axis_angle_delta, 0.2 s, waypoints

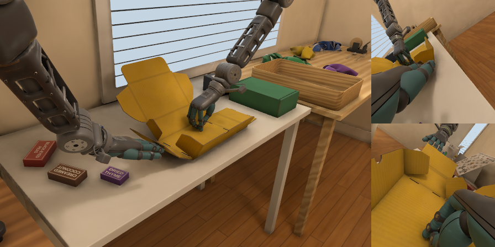R 122 -116 755, 4 17 -98, 17 97 18, 0, tips 14 49 116, 25 47 125, 4 47 123, -12 51 122. L 52 257 784, -2 -16 -99, 1 99 -16, 29, tips 55 -104 74, 27 -143 97, 4 -152 103, -17 -145 98. Base. Camera -450 680 1271, 56 -69 -46, -77 -64 4

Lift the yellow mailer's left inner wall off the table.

right position: -0.1 -0.2 -0.5; rotation: -0.95 0.24 -0.21 0.5; thumb: -0.5 -0.8 0.4; index: 0.2 0.4 0.1; middle: 0.0 0.3 0.3; ring: 0.0 0.0 0.0
left position: 1.1 -3.6 3.0; rotation: -1.00 0.02 0.01 4.1; gripper: 2.9; thumb: 0.0 0.0 0.0; index: 0.0 0.0 0.0; middle: 0.0 -0.1 -0.2; ring: 0.0 0.1 0.1
base: 0.0 0.0 0.0
